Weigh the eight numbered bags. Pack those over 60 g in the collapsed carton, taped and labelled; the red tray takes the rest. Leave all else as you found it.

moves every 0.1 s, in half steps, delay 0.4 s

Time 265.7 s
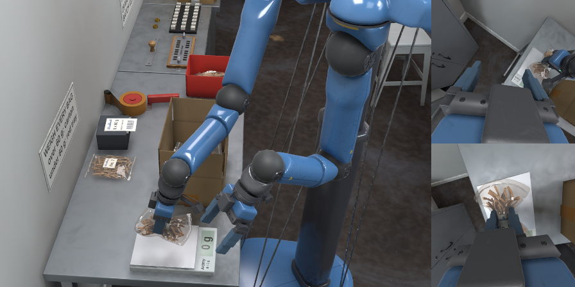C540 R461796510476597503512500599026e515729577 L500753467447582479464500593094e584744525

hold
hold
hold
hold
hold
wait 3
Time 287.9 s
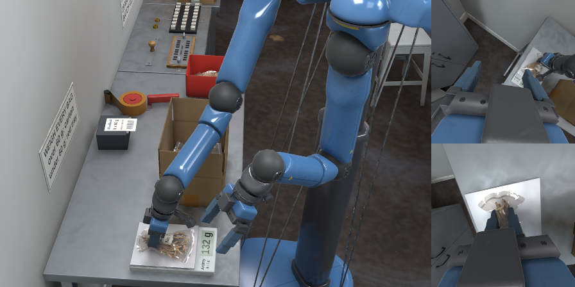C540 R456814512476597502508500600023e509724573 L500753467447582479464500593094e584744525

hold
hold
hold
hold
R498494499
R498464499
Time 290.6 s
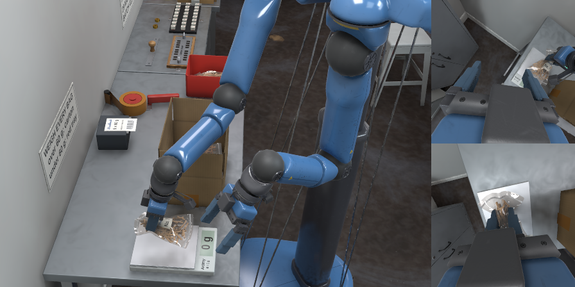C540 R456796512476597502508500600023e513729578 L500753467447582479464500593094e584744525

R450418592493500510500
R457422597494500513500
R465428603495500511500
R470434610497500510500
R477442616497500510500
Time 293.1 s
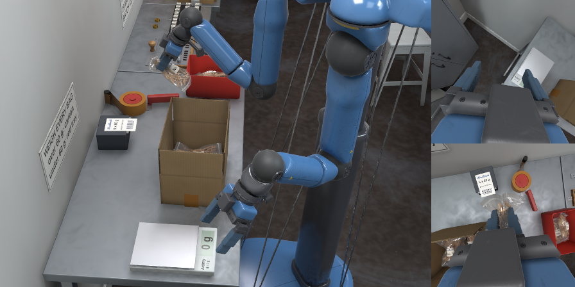C540 R456751660454587516509486599022e542744620 L500753467447582479464500593094e583744525

R561536615504504482500
R562540613501504480500
R563542611499502479500
R564544610496502480500
R564546605492502480500
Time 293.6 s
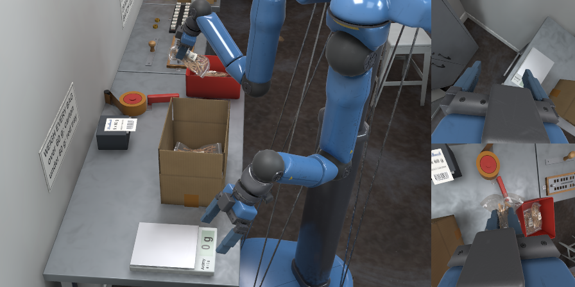C540 R471759693467591526509476597022e536744625 L500753467447582479464500593094e583744525

R565550603487502480500
R563556598485502481500
R558560582478502482500
R549560564470500483500
R535564546474500485500
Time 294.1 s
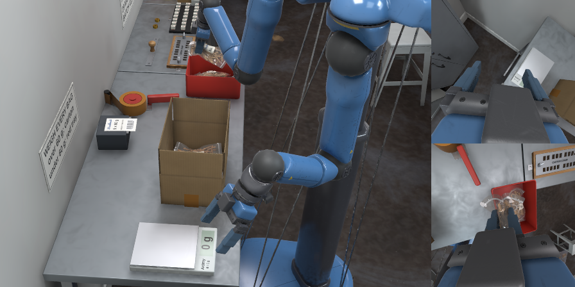C540 R488770722484596523507478597022e530741641 L500753467447582479464500593094e583744525

R518572522
R503574504
R499568497500500500500
R499556497
R500546500
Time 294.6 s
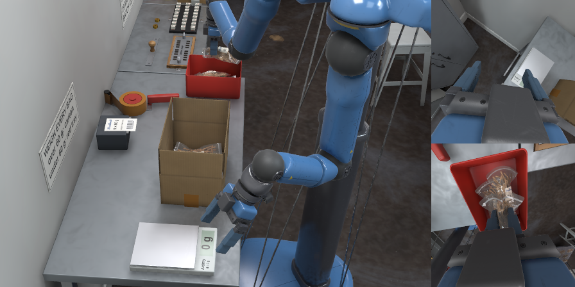C540 R503787742499600501505499600022e526732665 L500753467447582479464500593094e583744525

R499534502502500501538
hold
R498504499
R499500497
hold
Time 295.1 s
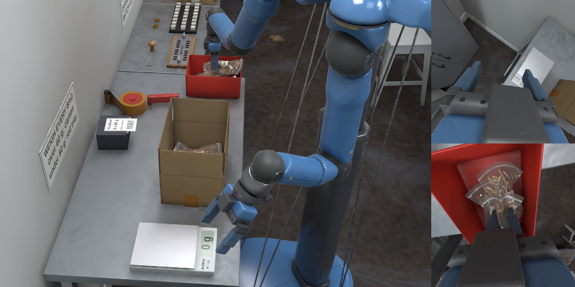C540 R503804743500600500505500600022e525730668 L500753467447582479464500593094e583744525

hold
hold
hold
hold
hold
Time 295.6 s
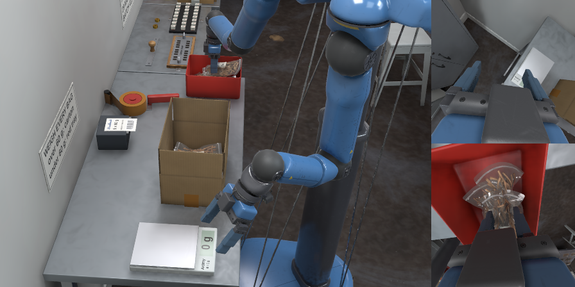C540 R503806743500600500505500600051e525730668 L500753467447582479464500593094e584744525

hold
hold
hold
hold
hold
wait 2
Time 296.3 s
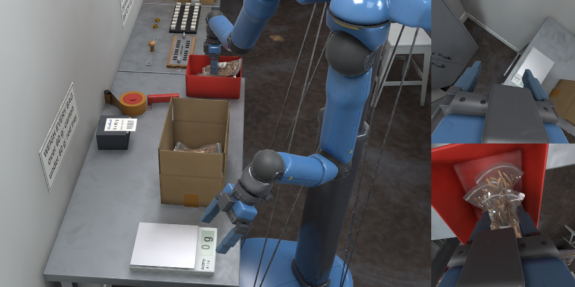C540 R503806743500600500505500600060e525730668 L500753467447582479464500593094e584744525

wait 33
R500464500500500500510
R500432500500500500534
R500426500
R497436492499502502500 L499500502
R480448455502514514500 L492500512501500498500
R461456412502524528500 L485500522502502496500
R447460387498528535500 L481502524503502495500
R438458378494528535500 L479502525503502495500
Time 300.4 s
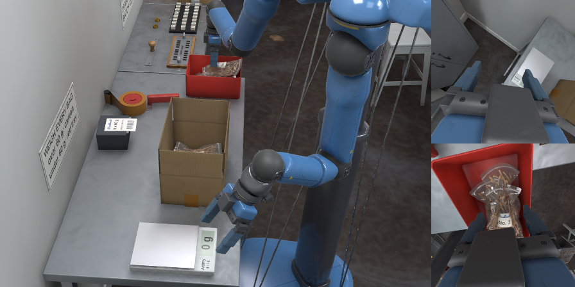C540 R503793743500600501505499600092e526731666 L500753467447582479464500593094e584744525

R432458375486526533500 L478500527503502495500
R429462378479522534500 L480500528501502494500
R428464380472518531500 L481500531501502494500
R427464377466516528500 L480500532503502495500
R426464374460512523500 L479500530503502495500
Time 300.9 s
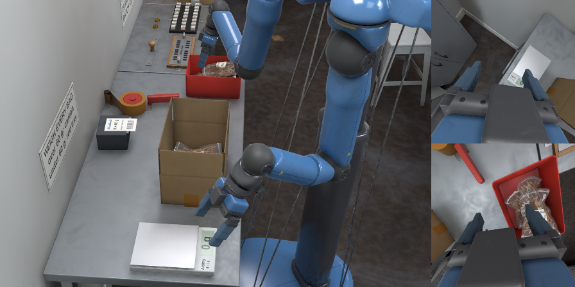C540 R491781717474597502527505596094e531741645 L495753473450584481465500594094e582744523

R427464373455510518500 L480500528503502495500
R430464370449508513500 L480500528503502495500
R431466368444504506500 L479502530503502495500
R435468370442500496500 L479500530503502495500
R439468370441498489500 L479500530503502495500
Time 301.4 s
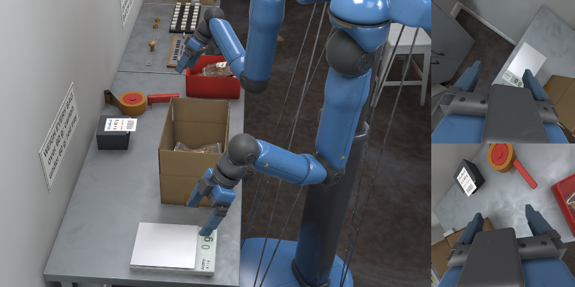C540 R471771684451585481537540584094e536744628 L490754481455587483466501594094e578744521

R443468367441498480500 L481500531503502495500
R448468365440496468500 L480500528503502495500
R456468363443492458500 L480502528503502495500
R462470361446490451500 L480500528503502495500
R471472361450488442500 L481500529503502495500
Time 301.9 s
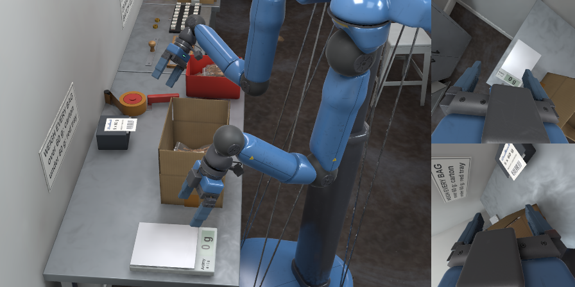C540 R454762648452567443541574553094e536744625 L484754489459590486468500595094e573744519

R479472361457486434500 L480500528503502495500
R493474361463484426500 L480500528503502495500
R505474360471482419500 L480500528503502495500
R519476362480480414500 L480500528503502495500
R531478366486478415500 L481500529501502494500
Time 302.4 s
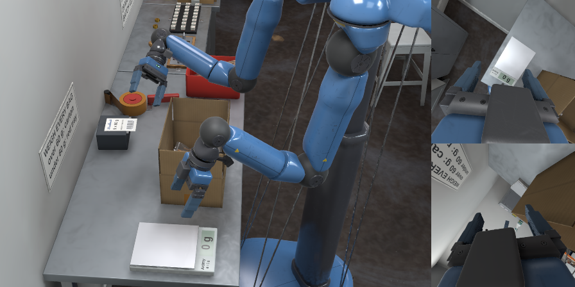C540 R444754611484546413572566521094e525743628 L478754497464592488469500595094e566743518

R525486410493484441500 L488500521
R511494465 L496500507501500498500
hold
L502498501
hold
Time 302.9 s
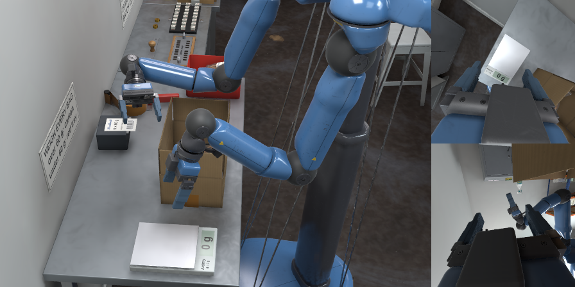C540 R448748574527523406596505529094e512740624 L473754504469594490471501596094e559742518

hold
B498499497
B490497487
B478494471
B466491455
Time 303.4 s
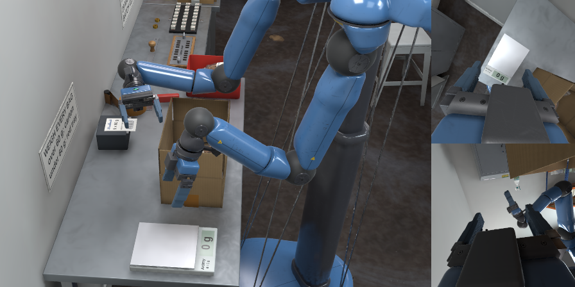C540 R448748573529521407596500530094e511740623 L473754505469595490471500596094e558742518

B456488443
B451487436
B449487434
B452488437
R498500491500500498500 B458489445
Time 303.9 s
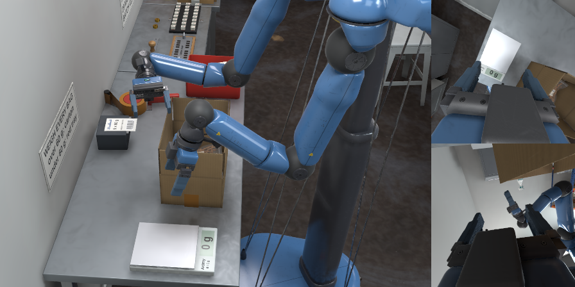C540 R456749591519521404598500520094e522740633 L473755521469595494481500598094e560742525

B469492457
B480495472
B492498488
hold
hold
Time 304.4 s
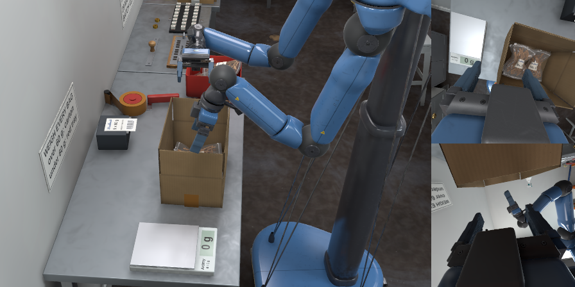C540 R488748635496521402600500496094e560740659 L488754562467594501504501600094e571742545

hold
hold
hold
hold
hold
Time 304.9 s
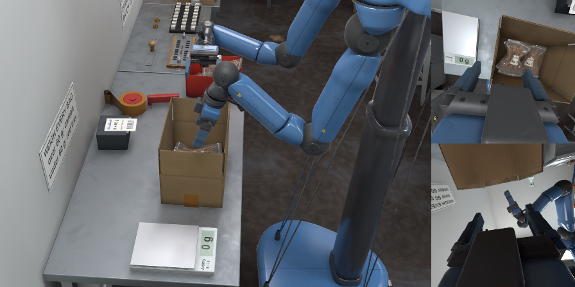C540 R491748639493521402600499493094e568740663 L489755567468595502507500600094e574742548

hold
hold
R497554512 L496516500
R500604522 L498528500
R501616506 L500534502
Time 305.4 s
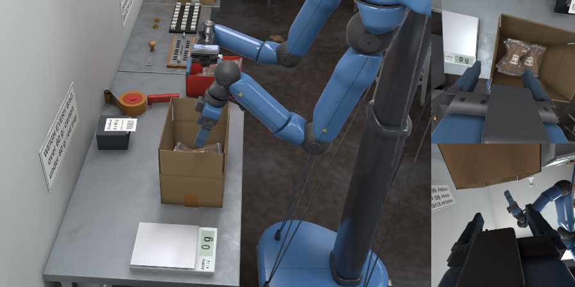C540 R492748639493521402600500493094e568740663 L490754567467595502507500600094e574742549

R499600486 L500530502
R499560484 L500520500
hold
R498500498
hold
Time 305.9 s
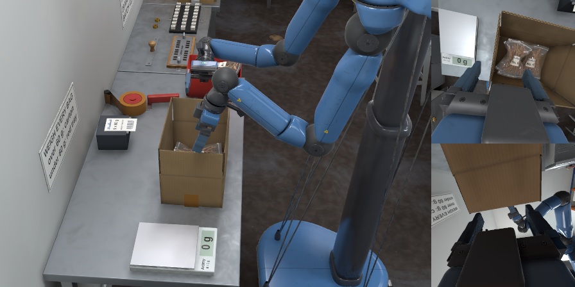C540 R491768641493520402600500493094e566739665 L489760567468595502507500600094e576742548

hold
hold
hold
R502498502 L500498502
hold
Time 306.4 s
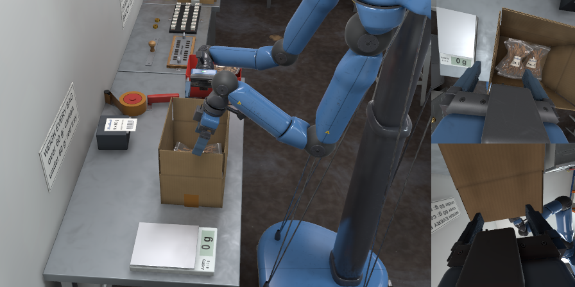C540 R491773639493521402600500493094e565738665 L489762567468595502507500600094e577743548

hold
L502500500
R500500500
hold
hold
hold
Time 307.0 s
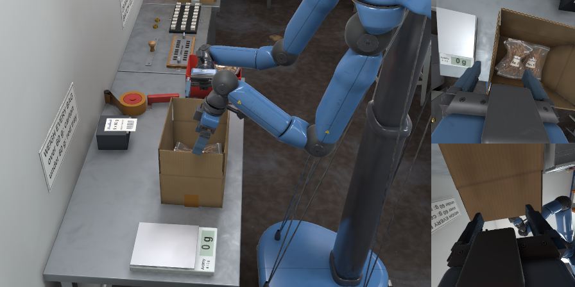C540 R491773639493521402600500493094e565738665 L489762567468595502507500600094e577743548

hold
hold
hold
L500500498
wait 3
R500498480500502500500 L497520506500502500500
R498498458502504500500 L495538514
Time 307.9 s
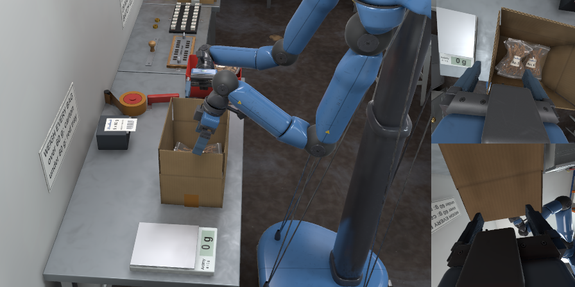C540 R491773639493521402600500493094e565738665 L489762567468595502507500600094e577743548

R496500449508502499500 L498536528500502498500
R496498455512500499500 L501522536500502496500
R498498474508500499500 L500508526
R499500492
L500500502
hold
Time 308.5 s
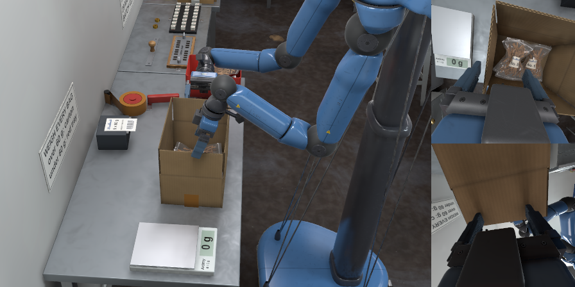C540 R490773632492524403600500492094e568740661 L489768570468595502508500600094e578743548

hold
R499504484510502499500 L503502514500500496500
R497506470520502500500 L503504530499500494500
R497508466522500498500 L503506534499500492500
R497510470522500498500 L503508536501500492500
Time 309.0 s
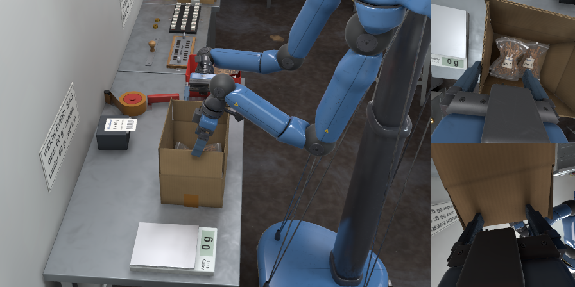C540 R490773629492527404600499492094e569740660 L489769573469595502509500600094e577743549

R499514472526500498500 L503510536501500492500
R499516472530500499500 L505514537501502492500
R498520474530500497500 L503518534501500492500
R498522474530500497500 L503524534501500492500
R498526474530500497500 L503528532501500494500
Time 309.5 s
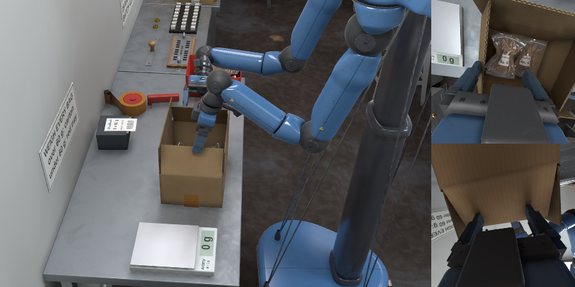C540 R489774623492542409600499491094e571741657 L489771580475597501508501600094e574742551

R498530476526500498500 L503530530503500494500
R500534478514500499500 L504532526503500492500
R500538482504500498500 L502536522501500492500
R499538486502500498500 L502538518501500494500
R499536488 L503538516503500494500
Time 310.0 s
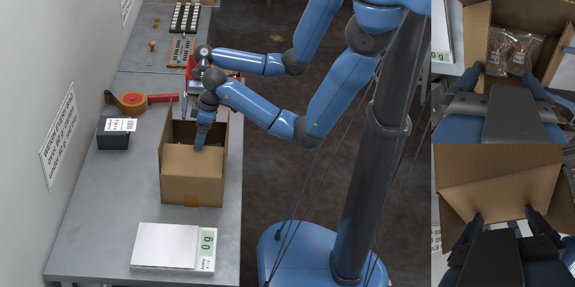C540 R489779617494566425600499491094e572742653 L490776588481598500509502600094e570740555

R501528492 L501540510503500494500
R502514500500500500460 L499538506501500494500
R503480528500500500460 L500522502
R503448558500500498460
R502430570500500500460
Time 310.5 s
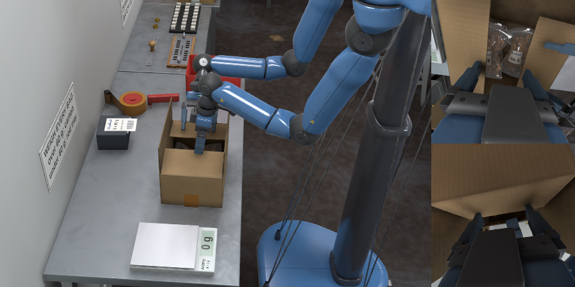C540 R489788613494572431600500491094e572741652 L491786594487599500509501600094e568739557

R494426570500500502472 L500502500
R471426560499498508500
R448428548499498514500
R436428542501500516500
R431436536501500516500
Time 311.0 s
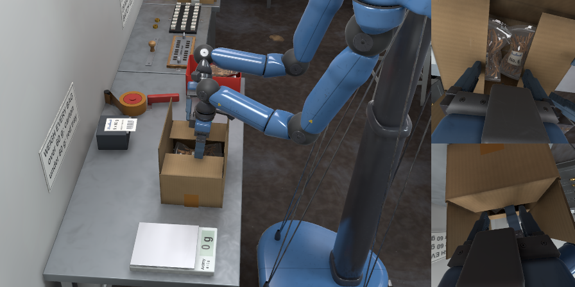C540 R489780622493572431600500491060e572742654 L491791595490600500509501600094e567739557

R427474512
R425514485
R447536465
R474546455
R488550453
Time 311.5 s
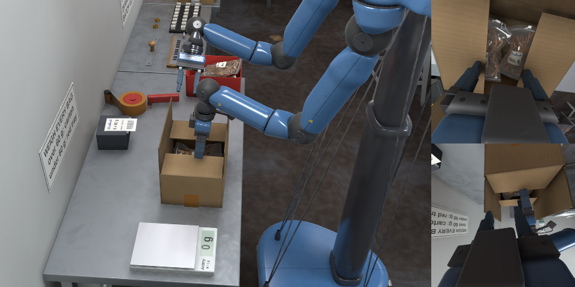C540 R476761635485570431599512491046e560738659 L491791595490599500509500600094e567739557

R494546455500502502460
R500528472500500502460
R505510490500500500460
R512500499
R518500500
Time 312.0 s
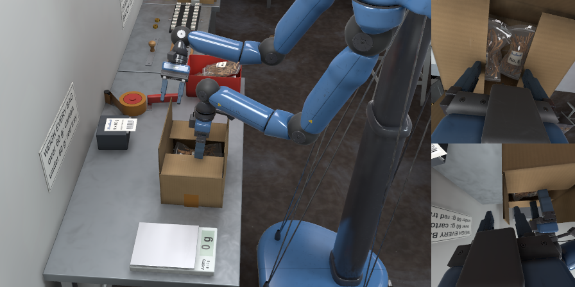C540 R464770627485570430599513491046e552734657 L491791595490600500509500600094e567739557

R512500499500500500465
hold
R502500500
hold
hold
